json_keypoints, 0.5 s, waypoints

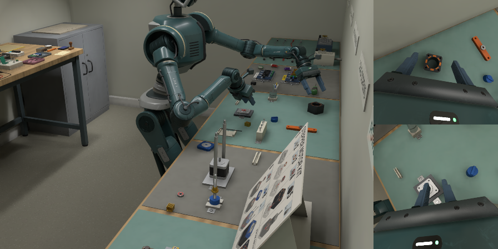R 386 -24 76, 30 60 -74, 90 -44 0, 31. L 670 146 107, 52 -43 -74, -64 -77 0, 84. Base. Camera 701 -1765 714, -31 86 -40, 94 33 0
{"right": {"points": [350.0, -96.7, 164.5, 363.4, -13.0, 75.8, 409.0, -35.5, 76.0]}, "left": {"points": [607.4, 198.4, 195.4, 636.4, 106.4, 107.1, 702.8, 186.4, 106.7]}, "base": [0.0, 0.0, 0.000]}

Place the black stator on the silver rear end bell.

{"right": {"points": [381.4, -157.2, 210.9, 437.7, -94.9, 121.5, 463.3, -138.9, 121.4]}, "left": {"points": [608.4, 196.6, 183.6, 637.7, 105.2, 94.8, 703.5, 185.7, 94.6]}, "base": [0.0, -0.2, 0.000]}
